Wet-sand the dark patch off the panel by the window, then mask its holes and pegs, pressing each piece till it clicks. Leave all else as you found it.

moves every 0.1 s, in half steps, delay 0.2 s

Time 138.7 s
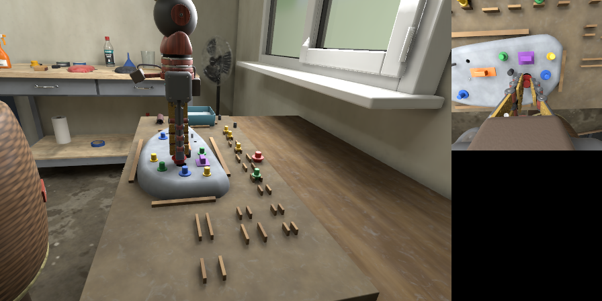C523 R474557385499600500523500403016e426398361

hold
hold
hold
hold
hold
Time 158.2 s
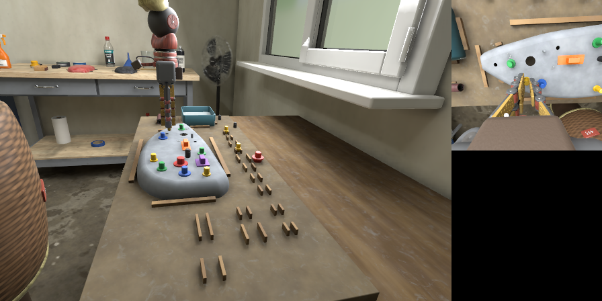C523 R454557438499600500523500403010e415404388

hold
hold
hold
hold
R502500500
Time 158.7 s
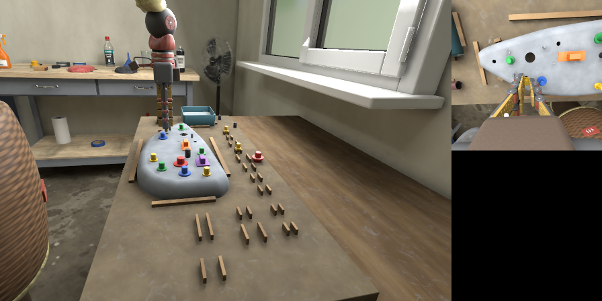C523 R453557438499600500523500403010e415404388

R502504500
R502506500
R500508498
R499512496
R499514496
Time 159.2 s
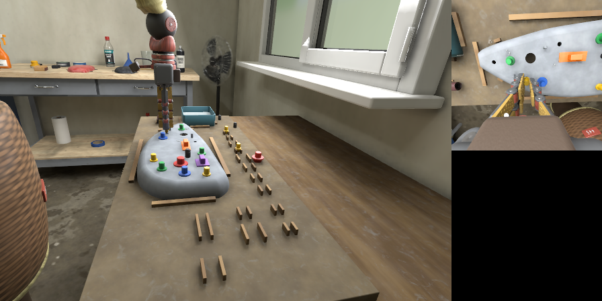C523 R454558439499600500523500403010e416405389

R497518495
R496526493
R494530491
R491538490
R491540488
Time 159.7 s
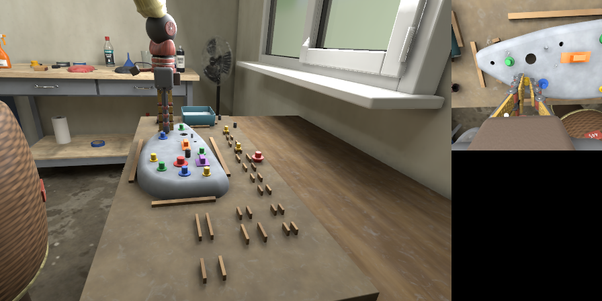C523 R454561438499600500523501403010e417406390

R489540486
R489542486498500502500
hold
hold
R494522491
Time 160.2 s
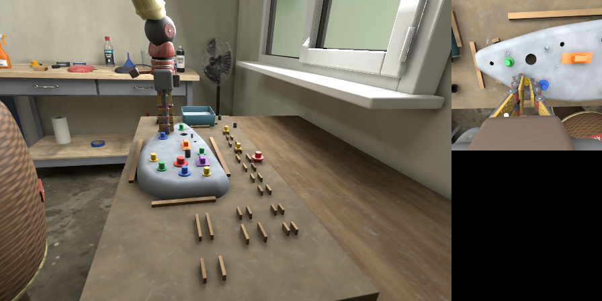C523 R454562438500600501524501403010e417407391

R497504495498500502513
R497498497498500502500
R497496497
hold
R499496496
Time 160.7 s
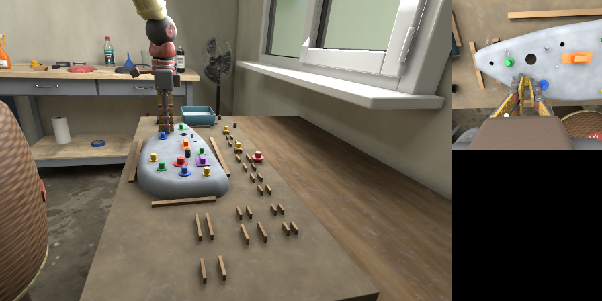C523 R454562438499600500524500403011e417407390

R499496494
hold
hold
hold
R500480498
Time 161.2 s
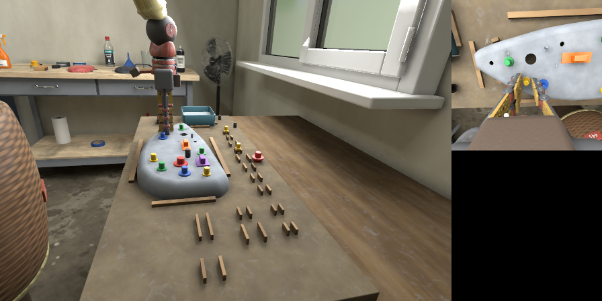C523 R454561438499600500523500403023e416406390

R503466497
R523462495
R549474489
R583486485
R607494482
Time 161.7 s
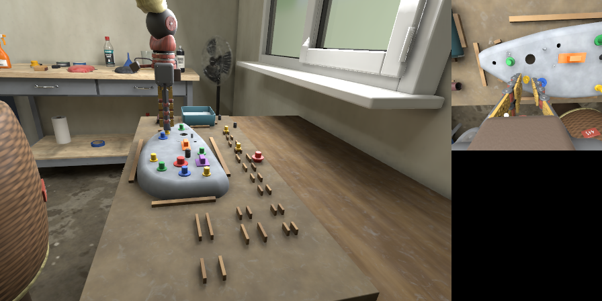C523 R456556438499600500524500403023e417404387

R620498479
R624496478
R624498476
R622502478
R614508480
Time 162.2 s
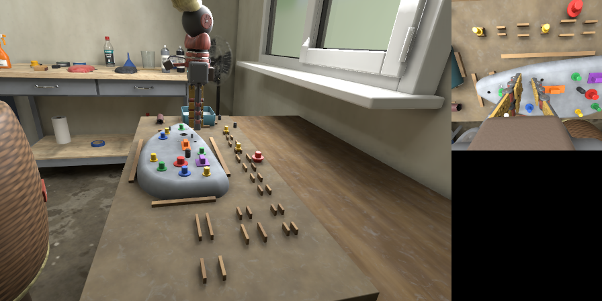C523 R485555434498600500524501403023e432411385

R603514483
R575522485
R547524489
R519518494
hold
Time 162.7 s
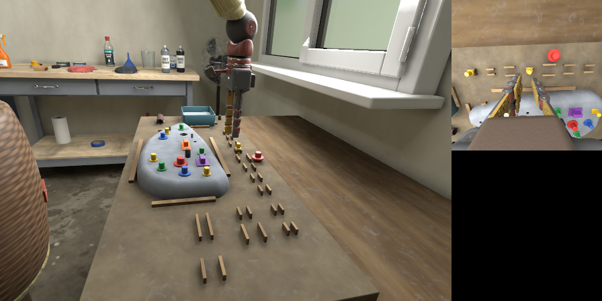C523 R510560430498600500524501403023e446422385

hold
hold
hold
hold
hold
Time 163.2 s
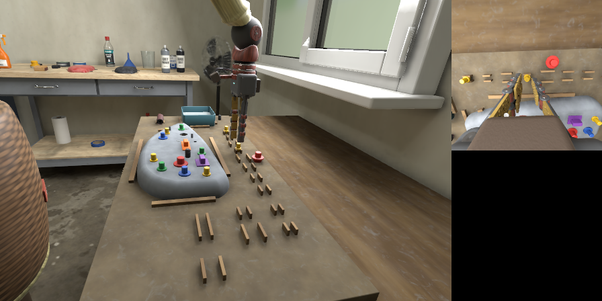C523 R511561430499600500524501403023e446422385

R499508496
R499518496
R497524497
R500522498500500500477
R498516498
